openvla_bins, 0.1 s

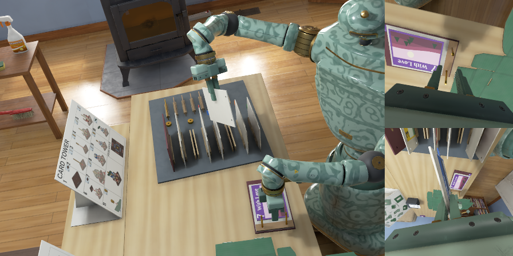R 80 -108 1469, 25 93 25, 90 -32 30, 6. L 262 271 1385, 14 72 68, 3 68 -73, 33. Base. Camera 1257, -16 -72 -67

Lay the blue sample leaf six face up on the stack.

140 126 111 114 124 123 0 127 120 124 132 124 137 76 128 128 128
